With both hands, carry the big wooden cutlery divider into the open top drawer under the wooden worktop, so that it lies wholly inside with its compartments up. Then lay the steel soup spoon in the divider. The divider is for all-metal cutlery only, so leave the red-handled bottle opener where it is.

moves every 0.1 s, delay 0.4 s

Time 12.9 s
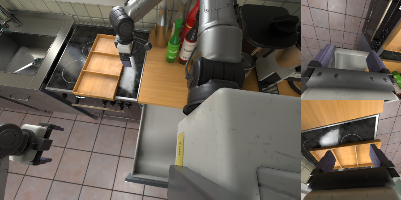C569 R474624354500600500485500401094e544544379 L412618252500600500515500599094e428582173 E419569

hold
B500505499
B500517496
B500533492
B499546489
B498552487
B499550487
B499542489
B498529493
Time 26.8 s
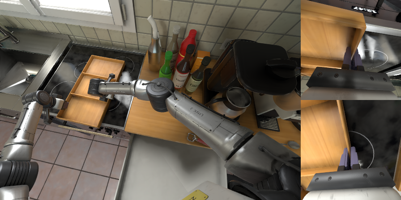C565 R439672335506597525597500477005e511602301 L373672320506597525403500522005e396608233 E473565

R499490500 L500490500
R499480500 L500480500500501500500
R499469498501502500500 L498469503501503500500
R500464493501505500500 L498465504501505500500
R505465481500508500500e513482516 L502465499500508500500e487485493
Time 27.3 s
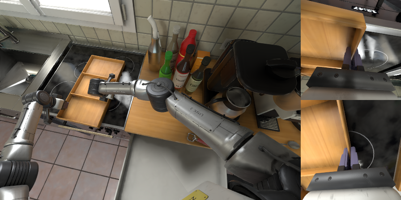C565 R439671335506597525597500477005e511601302 L373671320506597525403500522005e395608233 E473565

R510470468500510500500 L507470492500511499500e485488487
R515481459501511500500 L513482486501512499500e485496481
R519492455500511499500 L518493482501512499500
R521498453500512499500 L521499480500512499500
R520499453500512500500 L521500482500512499500
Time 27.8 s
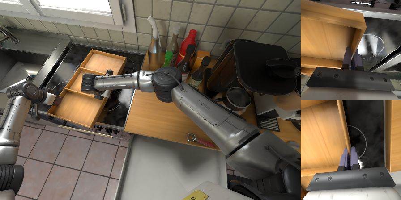C565 R441654327508597524594500466005e517593310 L374654319508597524406499534005e389601229 E473565

R519499453500512499500 L521500482500512499500
R519500453500512499500 L522499481500512499500
R519500452500512500500e501509497 L524500481501512499500
R519500453500512499500e497499499 L525500482501513499500
R518499456500512499500e493491500 L525499483500512499500
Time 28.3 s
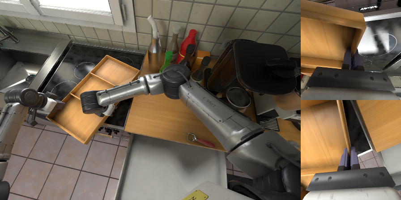C565 R452652301514597522584500446005e524598312 L384652309513597521416500554005e383603218 E473565

R517499459500511499500e492492499 L524499484500511499500
R515499463500510499500e492496497 L523499486500511499500
R513499467500509499500e490493497 L520499487501509499500
R511499472500508499500e490495496 L517499489501508499500
R509499477500506499500 L515499492500507499500
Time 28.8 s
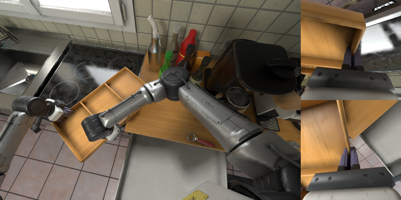C565 R462652277518597518570500428005e523598311 L398652299518597518430500571005e381605210 E473565

R506499487500504499500 L509499495500504499500
hold
hold
hold
hold
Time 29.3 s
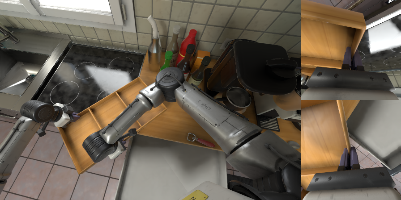C565 R467652263520597515560500420005e519598309 L407652294520597515440500580005e380606207 E473565

B497503494
B491507484
B484512473
B477518463
B470522453
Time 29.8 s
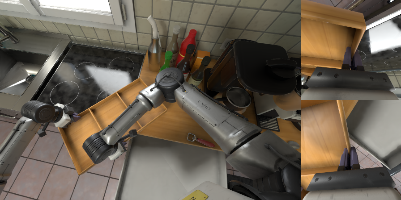C565 R467652263520597515560500420005e519598309 L407652294520597515440500580005e380606207 E473565

B464524444
B458526437
B452527431
B447526426
B443524423
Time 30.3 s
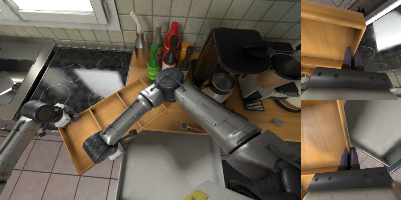C565 R467652263520597515560500420005e519598309 L406652294520597515440500580005e380606207 E473565

B441521422
B440518423
B441514425
B443509428
B448505433
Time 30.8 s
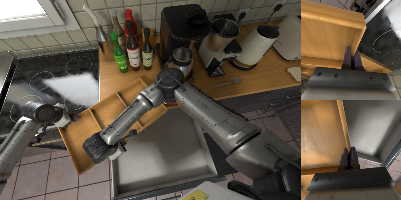C565 R467652263520597515560500420005e519598309 L407652294520597515440500580005e380606207 E473565

B454503440
B460501448
B467499457
B475498466
B483498477
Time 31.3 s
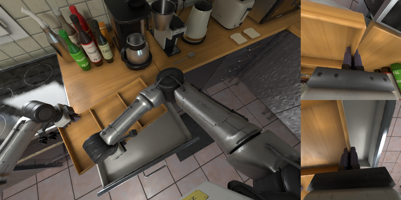C565 R467652263520597515560500420005e519598309 L407652294520597515440500580005e380606207 E473565

B492498489
hold
hold
hold
hold
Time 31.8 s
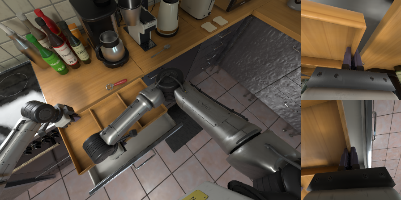C565 R467652263520597515560500420005e519598309 L407652294520597515440500580005e380606207 E473565

hold
hold
hold
R501511502500500500500 L500511502
R502523504 L501523505
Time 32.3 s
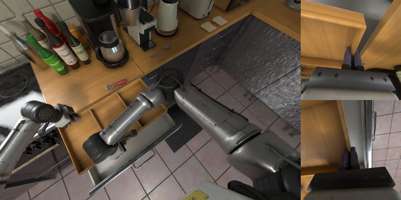C565 R467652263520597515560500420005e519598309 L407652294520597515440500580005e380606207 E473565

R503533504 L502534506
R502539503501501499500 L501539505
R501546501 L500545503
R500549500 L500548502501500500500
R500547499 L500547501e512516505
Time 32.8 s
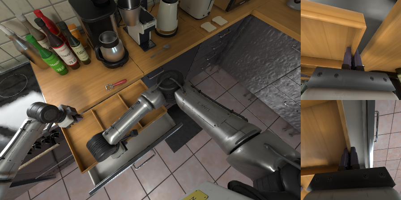C565 R468661264520597515560500420005e521602308 L407661295520597515440500580005e382610209 E473565

R500544499 L500543501
R499538500 L499537501501501500500
R500534499 L499533501
R500529499500501500500e497512489 L500528501
R500524500 L499524501
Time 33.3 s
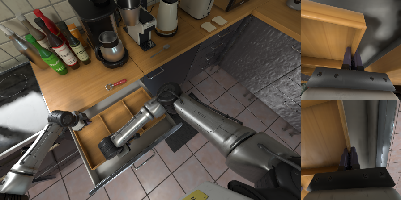C565 R468686265520597515559500420005e522614302 L407686296521597515440500580005e389619211 E473565

R499519500 L499518501
R500515500501500500523 L499514501500500501523
R500508500 L500508500500500500500
R500503500
L499500500
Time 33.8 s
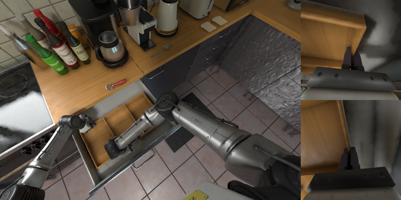C565 R467701265520597515559500419005e521621296 L407701297521597515441500581005e396625214 E473565

hold
hold
hold
hold
hold
